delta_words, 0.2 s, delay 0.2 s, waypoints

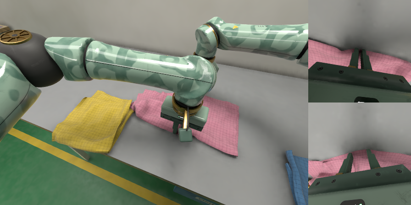R 156 350 381, -4 100 -3, 100 4 -8, 40. L 77 358 200, 0 100 0, -91 0 41, 8. Base. Head 0 48. Camera 515, 0 74 67, 100 0 0

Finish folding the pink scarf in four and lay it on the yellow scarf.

R up 1 away 1 cw 1 L right 1 down 4 tipaway 0 close 2 B500500500
